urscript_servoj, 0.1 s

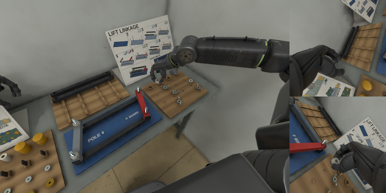R joints 107 66 -113 113 85 -45 14, 513 -233 142, -1 -1 -100, 82 57 -1, 17, tips 13 25 104, 20 53 105, 6 55 105, -8 36 47, -18 35 43. L joints 128 70 -123 112 88 -54 24, 516 289 224, 0 0 -100, -95 32 0, 27, tips 12 -19 105, 20 -59 105, 6 -59 106, -8 -34 55, -17 -32 50. Torso joints 654. Base. Head -20 50. Camera 126 -27 540, 60 -22 -77, -34 -94 0
servoj([1.8593, 1.1562, -1.9662, 1.9657, 1.4808, -0.7806, 0.2420]) # right
rq_move(202) # right
set_thumb([0.013, 0.025, 0.104]) # right
set_index([0.020, 0.053, 0.105]) # right
set_middle([0.006, 0.055, 0.105]) # right
set_ring([-0.008, 0.036, 0.047]) # right
set_little([-0.018, 0.035, 0.043]) # right
servoj([2.2397, 1.2262, -2.1452, 1.9611, 1.5384, -0.9436, 0.4263]) # left
rq_move(170) # left
set_thumb([0.012, -0.019, 0.105]) # left
set_index([0.020, -0.059, 0.105]) # left
set_middle([0.006, -0.059, 0.106]) # left
set_ring([-0.008, -0.034, 0.055]) # left
set_little([-0.017, -0.032, 0.050]) # left
set_torso([0.654])
set_base([0.000, 0.000, 0.0000])
set_head([-0.3521, 0.8692])

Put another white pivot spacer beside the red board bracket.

servoj([1.8514, 0.9682, -1.9497, 1.9620, 1.3732, -0.7821, 0.4881]) # right
rq_move(248) # right
set_thumb([0.013, 0.035, 0.101]) # right
set_index([0.019, 0.048, 0.104]) # right
set_middle([0.005, 0.049, 0.103]) # right
servoj([2.2404, 1.2272, -2.1448, 1.9619, 1.5393, -0.9439, 0.4260]) # left
set_middle([0.006, -0.058, 0.106]) # left
set_base([0.000, 0.000, 0.0001])
